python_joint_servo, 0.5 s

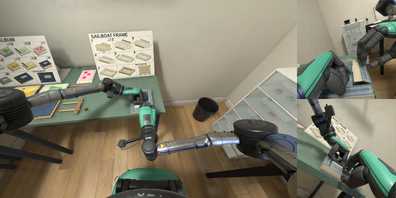R joints 59 26 -103 117 -36 -91 99, 440 34 39, 67 8 -74, 73 7 68, 16, tips 15 33 124, 21 63 125, 4 65 125, -13 63 121, -28 64 110. L joints 81 38 -101 72 -22 48 106, 508 44 11, -28 -46 -84, -35 86 -36, 0, tips 21 -44 81, 17 -50 125, 6 -44 74, -10 -40 66, -22 -39 60. Torso joints 208. Base. Head 1 41. Camera 152 1 491, 64 1 -77, 1 -100 0
right.servo_j([1.029, 0.457, -1.793, 2.034, -0.631, -1.581, 1.724])
right.gripper.move(0.016)
right.move_thumb(0.015, 0.033, 0.124)
right.move_index(0.021, 0.063, 0.125)
right.move_middle(0.004, 0.065, 0.125)
right.move_ring(-0.013, 0.063, 0.121)
right.move_little(-0.028, 0.064, 0.110)
left.servo_j([1.406, 0.671, -1.756, 1.256, -0.388, 0.840, 1.847])
left.gripper.move(0.000)
left.move_thumb(0.021, -0.044, 0.081)
left.move_index(0.017, -0.050, 0.125)
left.move_middle(0.006, -0.044, 0.074)
left.move_ring(-0.010, -0.040, 0.066)
left.move_little(-0.022, -0.039, 0.060)
torso.move(0.208)
base.move(0.000, 0.000, 0.000)
head.move(0.013, 0.716)

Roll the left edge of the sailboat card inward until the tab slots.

right.servo_j([1.048, 0.454, -1.799, 2.018, -0.602, -1.568, 1.739])
right.gripper.move(0.014)
right.move_thumb(0.015, 0.032, 0.125)
right.move_index(0.021, 0.062, 0.126)
right.move_middle(0.004, 0.062, 0.126)
right.move_little(-0.027, 0.064, 0.110)
left.servo_j([1.392, 0.653, -1.767, 1.227, -0.397, 0.838, 1.841])
left.move_index(0.015, -0.054, 0.125)
left.move_middle(0.006, -0.044, 0.075)
left.move_little(-0.023, -0.039, 0.059)
head.move(0.015, 0.716)
